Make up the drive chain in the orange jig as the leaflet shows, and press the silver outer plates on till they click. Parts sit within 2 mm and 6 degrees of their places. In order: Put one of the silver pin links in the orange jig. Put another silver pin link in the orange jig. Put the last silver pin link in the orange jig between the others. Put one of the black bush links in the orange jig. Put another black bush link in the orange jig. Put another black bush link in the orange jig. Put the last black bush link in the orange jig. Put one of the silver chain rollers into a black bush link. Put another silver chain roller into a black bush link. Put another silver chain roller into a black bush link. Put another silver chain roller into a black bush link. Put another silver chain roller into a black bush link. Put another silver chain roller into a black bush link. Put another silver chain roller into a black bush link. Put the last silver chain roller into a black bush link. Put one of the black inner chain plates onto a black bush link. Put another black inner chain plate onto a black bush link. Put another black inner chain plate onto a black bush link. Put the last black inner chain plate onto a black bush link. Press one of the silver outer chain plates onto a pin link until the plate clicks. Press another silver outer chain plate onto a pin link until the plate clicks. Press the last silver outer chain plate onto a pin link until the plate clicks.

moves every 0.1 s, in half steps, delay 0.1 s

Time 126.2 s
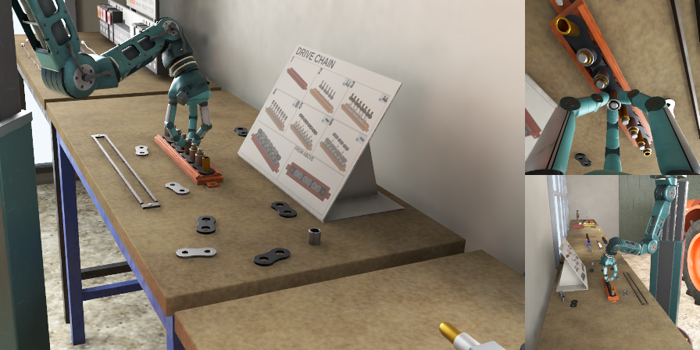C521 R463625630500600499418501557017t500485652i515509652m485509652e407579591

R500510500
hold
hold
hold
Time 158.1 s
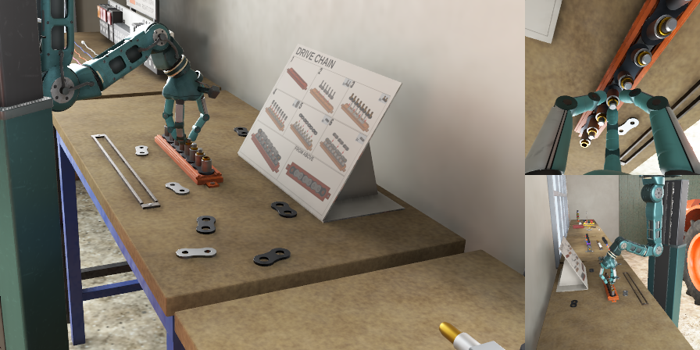C521 R458624639501600499409501458025t500480653i519511653m482510652e398584586

R500470500
hold
hold
hold
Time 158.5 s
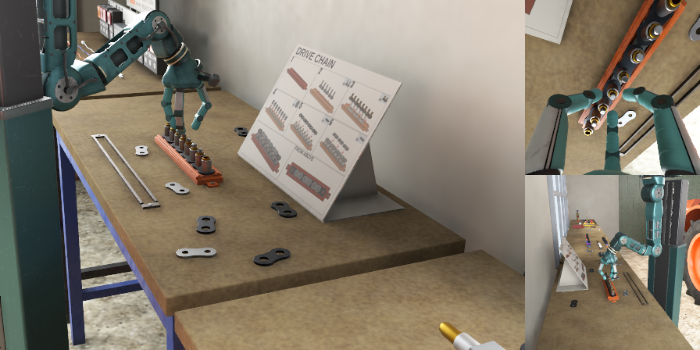C521 R458618639501600499409501458037t500473653i523513653m477513652e399584588

R509492513t500495500i504503500m495503500
R520486530t500490500i509505500m491505500
R532490549500502500500t500485500i513508500m487508500
R541500562500506500500t500483500i515509500m485509500
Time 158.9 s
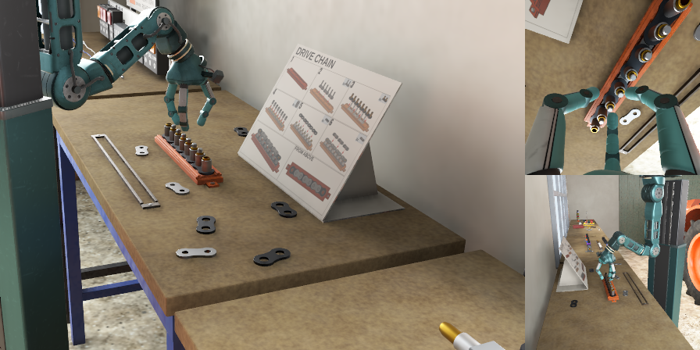C521 R461616644501600499409501459050t500466653i529516653m472516653e402584591

R548508577500506500500t500487500i512507500m488507500
R552512585502506499500
R556514588502506499500
R556518588500506500500
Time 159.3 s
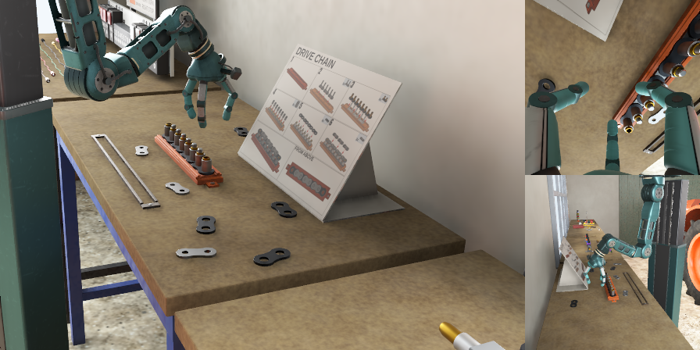C521 R472618661501600499407501463080t500451653i542524653m458524653e414583605

R556520588502506499500
R555522586503504501500
R554524585502504499500
R551526582502506499500
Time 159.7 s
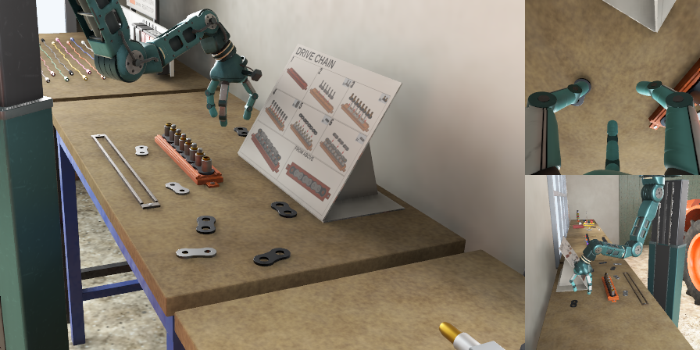C521 R484623680500600499406500466082t500451653i542524653m458524653e426577621

R543526570
R535524556502504499500
R522526534
R510526515
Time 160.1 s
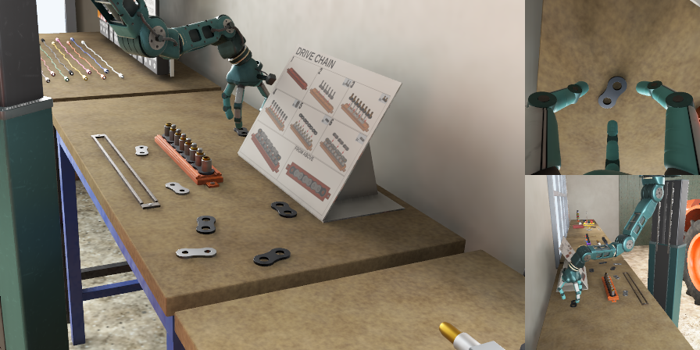C521 R493628694500600499405500470082t500451653i542524653m458524653e436566636

hold
R500504500
hold
hold
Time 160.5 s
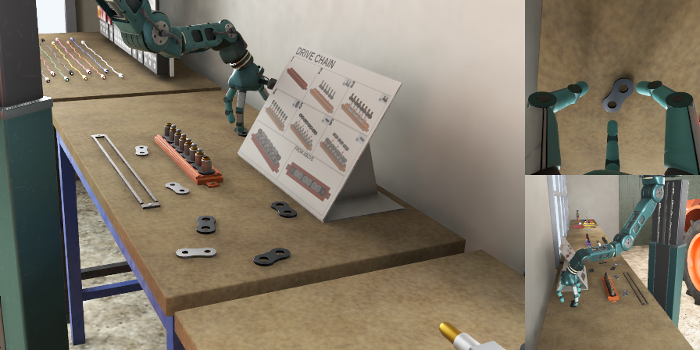C521 R494631695500600500405500470082t500451653i542524653m458524653e438563638

Rt500511500
Rt500507502
Rt500507501
Rt500507501
Rt500509500
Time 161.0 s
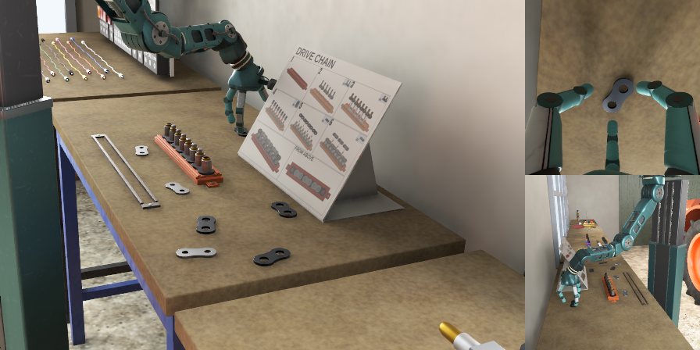C521 R494631695500600500405500470077t500458654i542524653m458524653e438564638

Rt500509500
Rt500510499
Rt500510499
Rt500509499
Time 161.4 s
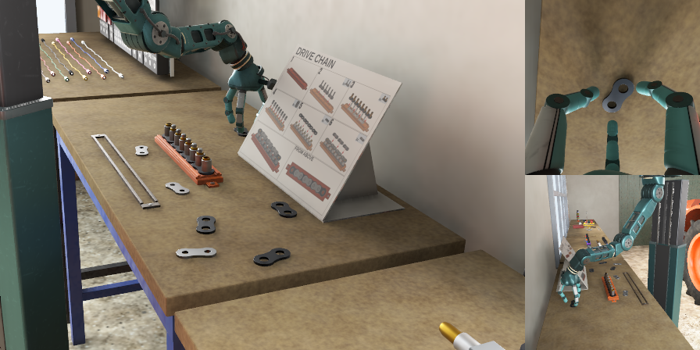C521 R494631695500600500405500470069t500470654i542524653m458524653e437564638

Rt500505499
hold
hold
R499508498
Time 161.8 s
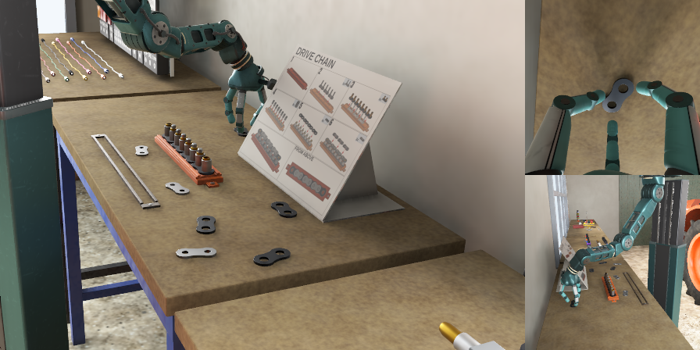C521 R494631695500600500405500470063t500478653i542524653m458524653e437564638

R498516496
R498518496
R499514498
hold
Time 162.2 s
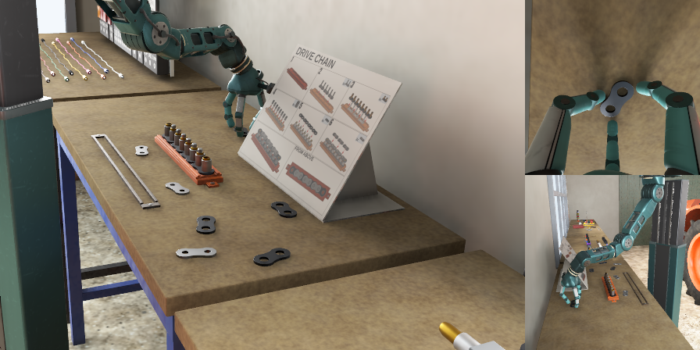C521 R493634695500600500405500470063t500478653i542524653m458524653e437564638

hold
Rt500503500i498499500m502499500
R500500500t500505500i496497500m504497500
Rt500505500
R500502500t500505500i495497500m504497500
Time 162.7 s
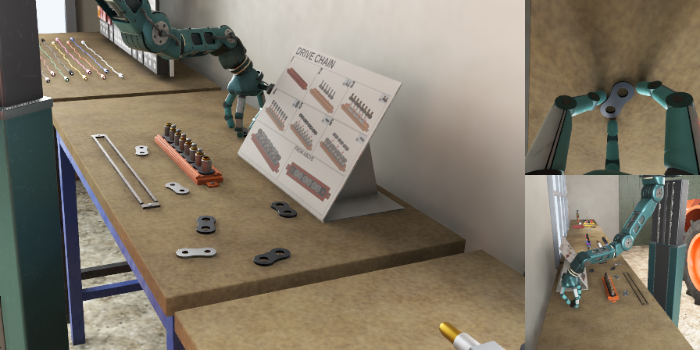C521 R493634695500600500405500470060t500481653i541524653m459524653e438564638

Rt500505500i495497500m504497500
Rt500505500m504497500
Rt500505500i495497500m504497500
Rt500501499i498499499m501499499
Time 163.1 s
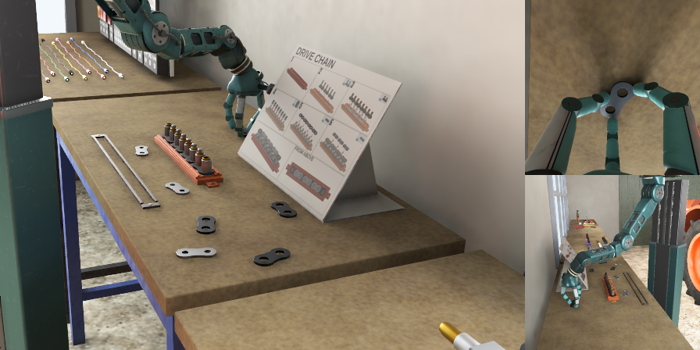C521 R493634695500600500405500470050t500487653i537522653m463521653e438564638

Rt500505497i492495498m507496498
Rt500505497m508496498
hold
Rt500504498i493496498m506496499
Rt500503499i493496499m506496499
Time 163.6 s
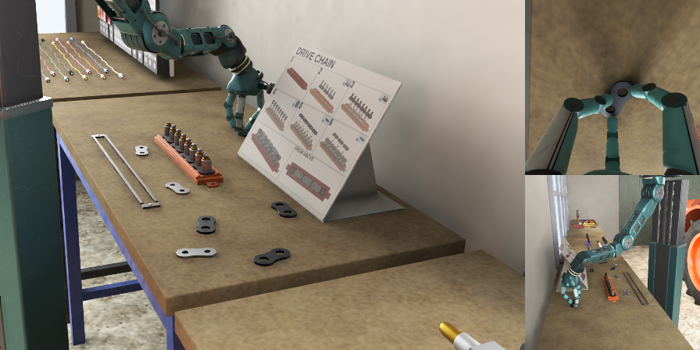C521 R493634695500600500405500470040t500492650i534519652m467519651e438564638

Rt500504499i492495499m507496499
Rt500505498i491495498m509495498
Ri489494497
Rt500506497i488493497m511494497
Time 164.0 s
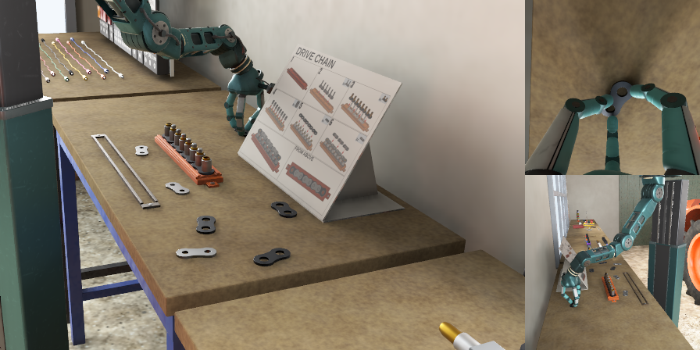C521 R493634695500600500405500470040t500492651i533519652m468519652e438563638

Rt500507496i487493496m512493497
R500504500t500508495i486492496m513492496
Rt500509495i485491495m514492496
R499502498i484491495m515491495
hold
R500500500
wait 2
R500498500
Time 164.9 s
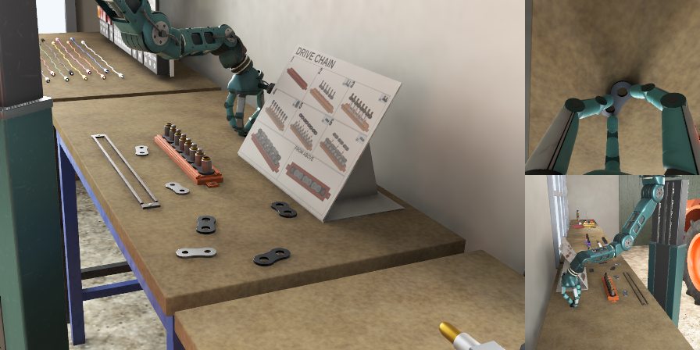C521 R493634695500600500405500470039t500492651i533519652m468519652e438564638

hold
R500496500
R500492500
R500488500
R500480500
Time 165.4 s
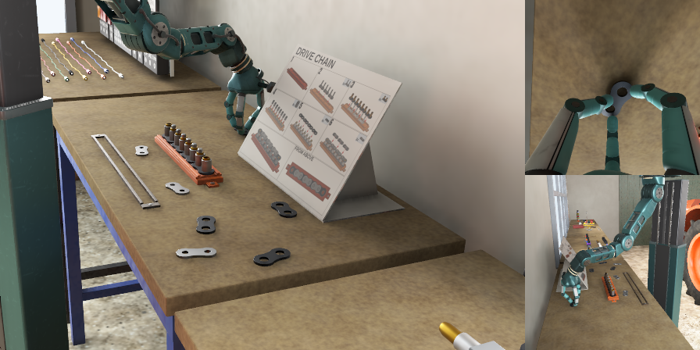C521 R493633695500600500405500470039t500492651i533519652m468519652e437564637

R500474500
R500470500
R500472500
R500482500
